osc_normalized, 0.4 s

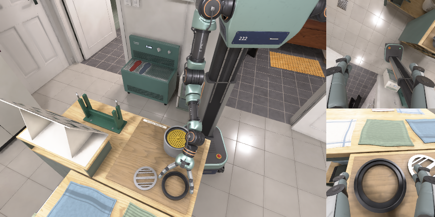R 576 -359 61, 65 -38 -65, -45 -89 7, 126, tips 0 -81 143, 12 80 143, -12 80 144. L 314 327 536, 0 0 -100, 0 -100 0, 126, tips 0 75 145, 12 -74 147, -12 -74 147. Camera 845 -447 915, -65 3 -76, 2 100 2

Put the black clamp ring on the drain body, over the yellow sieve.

[-0.009, 0.001, -0.124, 0.000, 0.000, 0.000, -1.00, 0.000, 0.000, 0.000, 0.000, 0.000, 0.000, 0.000, 0.000, 0.000, 0.000, 0.000, 0.000, 0.000, 0.000, 0.000, -1.00, 0.000, 0.000, 0.000, 0.000, 0.000, 0.000, 0.000, 0.000, 0.000]
